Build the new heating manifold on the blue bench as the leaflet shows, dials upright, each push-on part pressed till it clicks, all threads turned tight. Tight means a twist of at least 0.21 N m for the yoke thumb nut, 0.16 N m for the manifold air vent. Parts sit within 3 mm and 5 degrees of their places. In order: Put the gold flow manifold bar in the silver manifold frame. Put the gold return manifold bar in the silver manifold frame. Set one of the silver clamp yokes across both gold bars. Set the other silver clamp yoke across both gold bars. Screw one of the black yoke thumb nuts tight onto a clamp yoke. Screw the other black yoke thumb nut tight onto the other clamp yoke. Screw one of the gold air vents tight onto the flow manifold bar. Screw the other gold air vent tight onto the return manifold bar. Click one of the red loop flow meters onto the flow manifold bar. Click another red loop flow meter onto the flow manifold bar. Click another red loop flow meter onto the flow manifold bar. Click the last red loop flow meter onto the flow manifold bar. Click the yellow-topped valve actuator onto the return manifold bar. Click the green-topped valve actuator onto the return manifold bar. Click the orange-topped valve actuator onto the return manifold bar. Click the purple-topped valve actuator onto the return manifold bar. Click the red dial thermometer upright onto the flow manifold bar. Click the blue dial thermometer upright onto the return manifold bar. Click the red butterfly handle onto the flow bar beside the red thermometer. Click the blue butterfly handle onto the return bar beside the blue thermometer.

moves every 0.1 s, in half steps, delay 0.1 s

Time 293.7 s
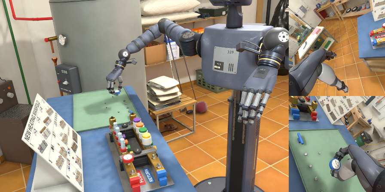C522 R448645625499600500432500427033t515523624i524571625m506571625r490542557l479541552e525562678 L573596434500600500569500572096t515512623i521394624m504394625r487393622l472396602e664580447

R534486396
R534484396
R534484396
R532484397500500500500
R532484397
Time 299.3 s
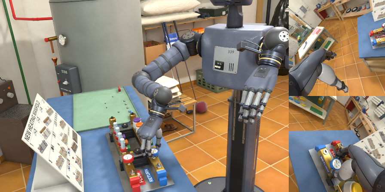C522 R497651471502600497436499424032t515523624i525569624m505570623r490543556l478542551e487612568 L574595434500600500569500572096t515512623i521394624m504394625r487393622l472396602e664580447

R499504503
R501502502
R501502502
hold
hold
Rt504534488i497484496m500484495
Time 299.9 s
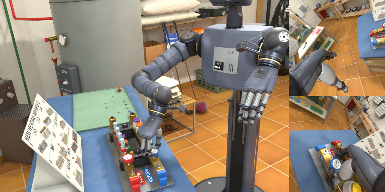C522 R498651472502600499435500424032t515523624i525570625m505570624r490543556l478542551e487611568 L573596434500600500569500572096t515512623i521394624m504394625r487393622l472396602e664580447

Rt501512497i499495499m500494498
Rt500499500i500501500m500501500
Rt500498500i500502500m500502500
Rt500497500i500503500m500503500
Rt500496500i500503500m500503500
Rt500490499i499511500m500511500r500498503l500498504
Rt500492500i499509500m501509501r500497504l500499503
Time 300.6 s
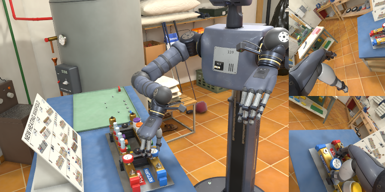C522 R498651472503600499436501424041t515519624i525575625m505575624r490543556l478542551e487612568 L573596434500600500569500572096t515512623i521394624m504394625r487393622l472396602e664580447

Rt500495500i499504500m501504501r500499505l501498506
Rt500500501i499499500m501499500r500499503l500499503
Rm500498500l500500503
Rr500500502l500500502
R500496500r500500502
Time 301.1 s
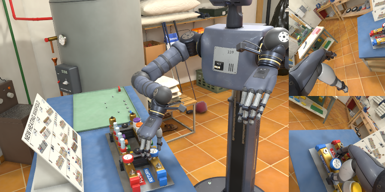C522 R498651472503600499436501424053t515513625i524581625m506581625r490540562l478540557e487612568 L573596434500600500569500572096t515512623i521394624m504394625r487393622l472396602e664580447

R500486500
R500476500r500500502l500500501
R500472500r500500502
R500472500
R500484500r500500502l501499501e494484497
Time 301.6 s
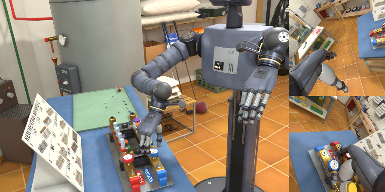C522 R498646472503600499435501424053t515513625i524581625m506581625r490540565l478540559e486610568 L573596434500600500569500572096t515512623i521394624m504394625r487393622l472396602e664580447

Re495488499
R498500501
hold
R498496501t500504499i500496500m500496500
R499478503t500512499i500488500m500488500
R498456508t500512500i500488500m500488500
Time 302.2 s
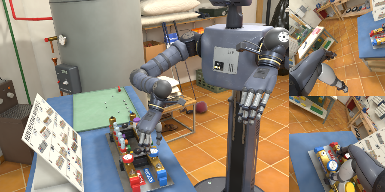C522 R497645472503600499436501424051t515514625i524580625m506580625r490540566l479539560e485608567 L573596434500600500569500572096t515512623i521394624m504394625r487393622l472396602e664580447

R493440532500502500500t500510500i500489500m500489500
R488436558500504500500t501508498i499496499m500496498r500500499l500500499
R480452584501506502500t500501500i500498500m500498500r499500500l500501500
R476476600501508502500t501507498i500496499m500496499r500500499
R473496607500508500500t502522493i499488497m500488496r500500497l500500498
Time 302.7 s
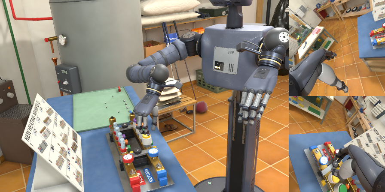C522 R495631483502600499433500425023t515529623i523566625m506566624r490540566l479539559e480603575 L573596433500600500569500572096t515512623i521394624m504394625r487393622l472396602e664580447

R473506607500508500500t500502500i500499500m500499500r500499500l500499500
R474512606503508501500t501513496i499494499m500494498r500500499l500500499e483494605
R474512606503510501500t499487504i501506502m500507503r500500502l500500501
R474512606500508500500
R474512606500508500500
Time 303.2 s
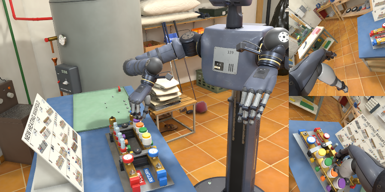C522 R488632512501600499427499431004t516541621i523559624m506559623r490540565l479539559e475602603 L573596434500600500569500572096t515512623i521394624m504394625r487393622l472396602e664581447

R474512606501508502500
R474512606501508502500
R474512606500508500500
R474512606500508500500
R473512604500508500500
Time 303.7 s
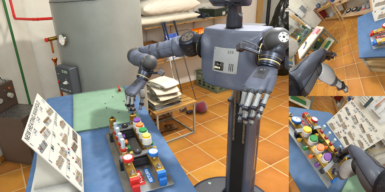C522 R481635541500600498422498437022t515529624i524565625m506565625r490540566l478539559e480594636 L573596434500600500569500572096t515512623i521394624m504394625r487393622l472396602e664581447

R473512604500508500500
R474510606501510502500
R474510606501510502500
R474512606500508500500e583410562
R474512606500508500500
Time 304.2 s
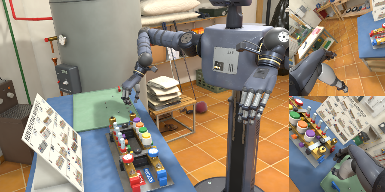C522 R473639572498600498417498444022t515529624i524565625m506565625r490540566l478539559e503565666 L573596434500600500569500572096t515512623i521394624m504394625r487393622l472396602e664580447

R473510604501508502500
R473512604501508502500
R472512605498508501500
R474512606498508501500
R474512606501508502500
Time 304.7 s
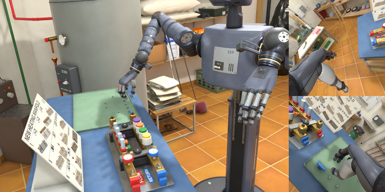C522 R466642598497600498414497450022t515529624i524565625m506565625r490540566l478539559e519551672 L573596434500600500569500572096t515512623i521394624m504394625r487393622l472396602e664580447

R473512604501510502500
R473512604500510500500
R473512604500508500500
R473512604500508500500
R474510606501508502500
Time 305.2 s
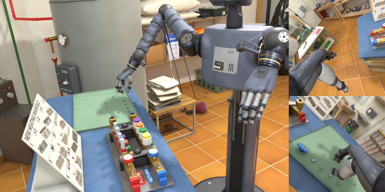C522 R459645627496600498410496457022t515529624i524565625m506565625r490540566l478539559e529542672 L573596434500600500569500572096t515512623i521394624m504394625r487393622l472396602e664580447

R474510606501508502500
R473512604501508502500
R473514604500510500500
R473512604498510501500
R473512604499508503500
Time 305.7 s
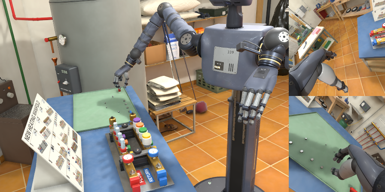C522 R452648655495600498407495464022t515529624i524565625m506565625r490540566l478539559e526540670 L573596434500600500569500572096t515512623i521394624m504394625r487393622l472396602e664580447

R475512603501508502500
R476514600501508502500
R475516596501508502500
R476522589501508502500
R480526579500508500500
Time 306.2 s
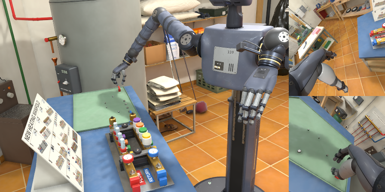C522 R446652683494600498404493471022t515529624i524565625m506565625r490540566l478539559e518547670 L573596434500600500569500572096t515512623i521394624m504394625r487393622l472396602e664580447

R487530557
R492530533
R495518512
R499506503
hold
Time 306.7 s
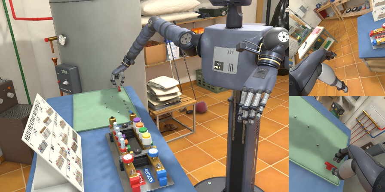C522 R442659696494600497404493474022t515529624i524565625m506565625r490540566l478539559e512558671 L573596434500600500569500572096t515512623i521394624m504394625r487393622l472396602e664580447

hold
R502510499501502502500
R502520499
R502524499500502500500
R502520499
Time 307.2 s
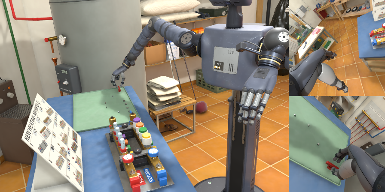C522 R442661696493600498403493475022t515529624i524565625m506565625r490540566l478539559e512560671 L573596434500600500569500572096t515512623i521394624m504394625r487393622l472396602e664580447

R501514497
R499504498
hold
hold
hold
hold
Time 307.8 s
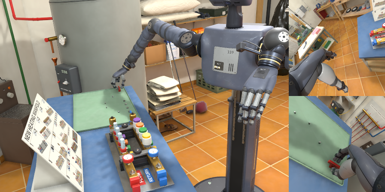C522 R442664696493600498403493476022t515529624i524565625m506565625r490540566l478539559e511562671 L573596434500600500569500572096t515512623i521394624m504394625r487393622l472396602e664580447

Rt500504500i500496500m500495500
R501500502
Rt500504500i500496500m500495500
Rt499503500i500496500m500495500
Rt499503500i500496500m500495500
Rt500503500i500496500m500495500
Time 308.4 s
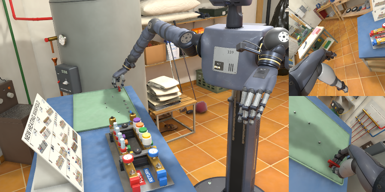C522 R442664696493600498403493476011t515534624i524559625m506558625r490540566l478539559e511562671 L573596434500600500569500572096t515512623i521394624m504394625r487393622l472396602e664580447

Rt500504500i500495500m500495500
Rt500499500i500495500m500499500
Rt500504499i499499499m500498499
Rt501510497i499497498m500496497r500500498l501500498
Rt502516494i498495497m500493496r500500497
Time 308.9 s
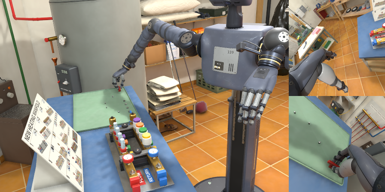C522 R442664696493600498403493476007t515534624i524556625m506555626r490540566l478539559e511562671 L573596434500600500569500572096t515512623i521394624m504394625r487393622l472396602e664580447

Rl501500497
R501490495t502515495i499493498m499492497r500500497
R502472487r500500497l501500498
R505464465r500500497l500500498
R512468430t501514495i498493497r500500497l500500498
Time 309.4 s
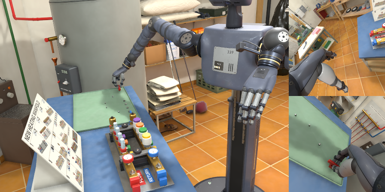C522 R443660694493600498403493476004t515536624i524556625m506555626r490540561l479539556e512559671 L573596434500600500569500572096t515512623i521394624m504394625r487393622l472396602e664580447

R515474403
R515480391r500501497l500501498
R515484389
R515484389
R516486390r499501499l500501499
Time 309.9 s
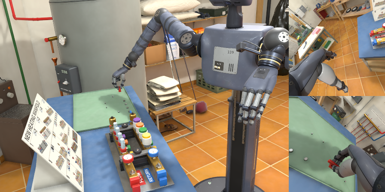C522 R446654667493600499403493476004t515536624i523556625m506555626r491541558l479540553e522548673 L573596434500600500569500572096t515512623i521394624m504394625r487393622l472396602e664580447

R518486389499498498500
R516486390
R516486390r500501499l500501499e515536517
R515486389e504540514
R516488390500498500500e485538506
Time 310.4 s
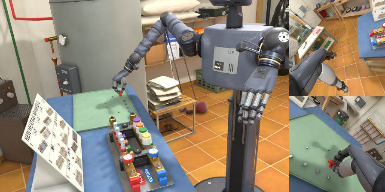C522 R451650637493600498403493475004t515536624i523556625m506555626r490542557l478542551e531554678 L573596434500600500569500572096t515512623i521394624m504394625r487393622l472396602e664580447

R516486390
R516486390
R515486389
R515486389
R515486391
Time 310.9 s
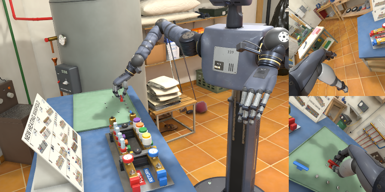C522 R456646604493600498404493474004t515536624i523556625m506555626r490542556l478542551e518566676 L573596434500600500569500572096t515512623i521394624m504394625r487393622l472396602e664580447

R516486390
R516486390500498500500
R515486389
R515486389
R516486390
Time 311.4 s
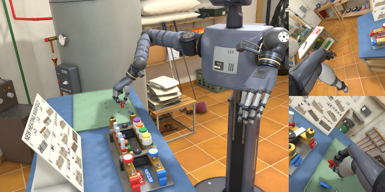C522 R459643577493600498404493474004t515536624i523556625m506555626r490542556l478542551e500574665 L573596434500600500569500572096t515512623i521394624m504394625r487393622l472396602e664580447

R516486390
R516486390
R516486390e439528392
R516486390500498500500
R515486389
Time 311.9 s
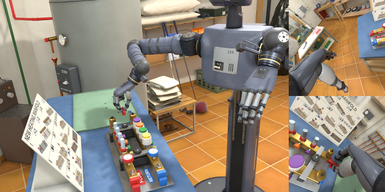C522 R464639547493600498404493473004t515536624i523556625m506555626r490542556l478542551e480585638 L573596434500600500569500572096t515512623i521394624m504394625r487393622l472396602e664580447

R515486389
R516486390
R518486389e488504382
R518486389498498501500e497500385
R516484390e506502389
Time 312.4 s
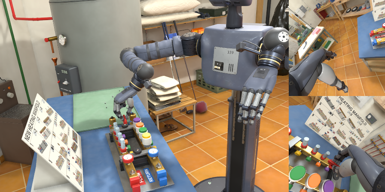C522 R468635517494600498404493473004t515536624i523556625m506555626r490542556l478542551e472589605 L573596434500600500569500572096t515512623i521394624m504394625r487393622l472396602e664581447

R516484390e514498390
R516486390e520494393
R516486390t500514495i499494498m499492496r500501499e528496395
R516484390e535490398
R516488390
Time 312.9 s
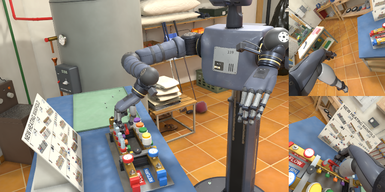C522 R472631486494600498404494472004t515536624i523556625m506555625r490542556l478542551e476588575 L573596434500600500569500572096t515512623i521394624m504394625r487393622l472396602e664580447

R515490391
R516498393498498501500
R514510399
R512532411
R509556432
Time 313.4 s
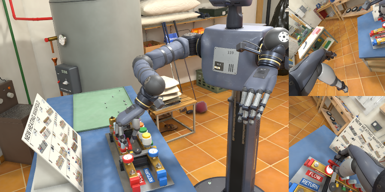C522 R477631458494600498404494471004t514536624i523556625m505555625r490543556l478542551e491587549 L573596434500600500569500572096t515512623i521394624m504394625r487393622l472396602e664581447

R505566457
R499560482e525522480
R496540498
R497516502
hold
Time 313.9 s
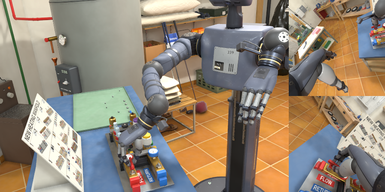C522 R478645450493600498404493471004t514536624i523556625m505555625r490543556l478542551e502592539 L573596434500600500569500572096t515512623i521394624m504394625r487393622l472396602e664580447

hold
hold
R500502500500496500500
R501502502500490500500
R499502503500490500500
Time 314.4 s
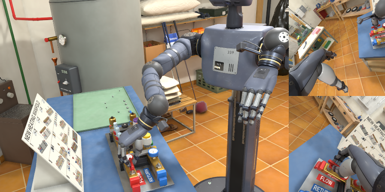C522 R478645450493600498405493469004t514536624i523556625m505555625r490543556l478542551e502592540 L573596433500600500569500572096t515512623i521394624m504394625r487393622l472396602e664581447

R498500501500492500500
R500502500500494500500
R500504500
R500508500
R500510500
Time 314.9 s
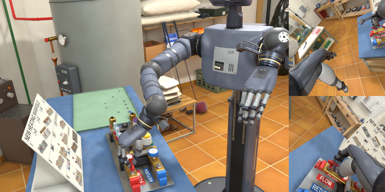C522 R478646450493600497407493464004t514536624i523556625m505555625r490543556l478542551e500593541 L573596433500600500569500572096t515512623i521394624m504394625r487393622l472396602e664581447

R501512502
R501512502
hold
R500502500
hold
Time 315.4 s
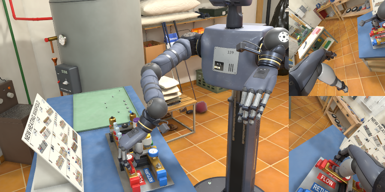C522 R478649450493600497407493464004t514536624i523556625m505555625r490543556l478542551e501594541 L573596434500600500569500572096t515512623i521394624m504394625r487393622l472396602e664581447

hold
R500502500t501517494i499492497m500490495
R500506500t502528487i498487494m500485491r500500501
R500514500t503531485i497485493m499483490
R500522500t503532484
R501528502502500499500r500501500
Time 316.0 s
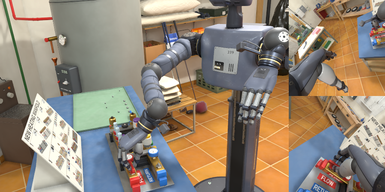C522 R478649450493600497407492464003t514536624i524555625m503554624r490543556l478542551e501595541 L574596434500600500569500572096t515512623i521394624m504394625r487393622l472396602e664580447

R500536500m498484491
R500538500t504532484i496485493m497485492
R500538500
R500538500
R499536498
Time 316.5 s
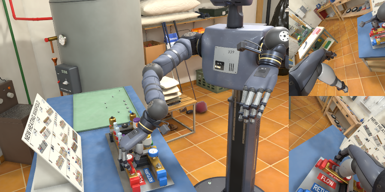C522 R478650450492600497407491464003t515537623i522555624m508554624r490543556l478542551e501595541 L574595434500600500570500572096t515512623i521394624m504394625r487393622l472396602e664580447

R499526498
R499512498
R499502498
R499494498
R500492500
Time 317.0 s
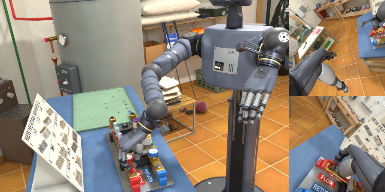C522 R478649450493600498407493464003t515537623i521555624m508555624r490543556l478542551e501595541 L573596434500600500569500572096t515512623i521394624m504394625r487393622l472396602e664581447

hold
hold
R502498499t503525489i499488495m497488493
R502500499t501509497i500496498m499496498
R500500500t500499500i500501500m501501500
R500498500t500498500i500502500m501502500
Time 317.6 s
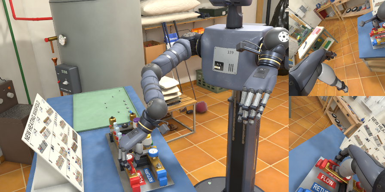C522 R478649450493600498407493464004t515537623i521556625m506555625r490543556l478542551e501595541 L573596434500600500569500572096t515512623i521394624m504394625r487393622l472396602e664580447

R500480500t500497500i499503500m501503500
R500458507t500497500i499504500m501504500e485476506
R498442532t500494500i501507500m500508500r500498504l501498502e461466528
R495440559500502500500r500499504l500499503
R493454583m499505500r500499504l500498506
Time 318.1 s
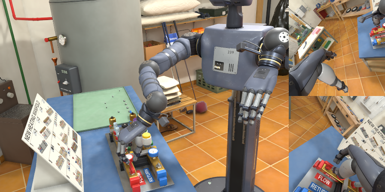C522 R477640454493600498407493464017t515530624i521563625m508562625r490542558l479541552e493589547 L574596433500600500569500572096t515512623i521394624m504394625r487393622l472396602e664580447

R492472600502502499500i501501500r500500504l500499504
R492486607502504499500t500500501i502501501
R493496606l500500502
R494502608502502499500m499500500r499500502e456504591
R494504608502504499500e461498595
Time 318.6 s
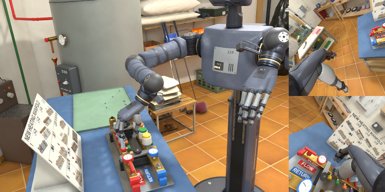C522 R476634478493600497406492466023t515528624i524566626m507566625r490542563l478539557e481589566 L573596434500600500569500572096t515512623i521394624m504394625r487393622l472396602e664580447

R493504609l501500501
R493504609r500499501l501500501
R493504609502504499500
R494504608
R493504606r500499501e494494604
